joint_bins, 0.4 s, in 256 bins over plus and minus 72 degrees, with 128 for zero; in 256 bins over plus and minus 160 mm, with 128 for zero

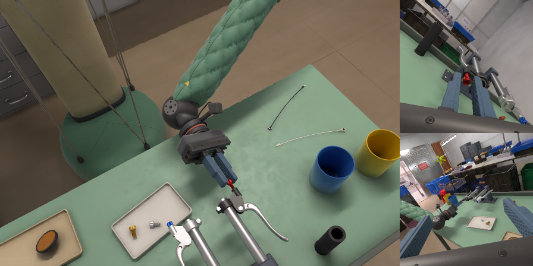R joints -24 27 19 139 -92 45 -35, 520 -294 326, 72 69 -7, 68 -72 -18, 110. L joints 61 40 -108 101 -41 -76 -31, 812 165 110, 100 0 0, 0 -88 48, 18. Torso joints 847. Camera 1054 4 777, -48 22 -85, 51 86 -6

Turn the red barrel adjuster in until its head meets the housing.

128 128 128 128 128 128 128 255 116 130 145 128 123 135 188 41 129
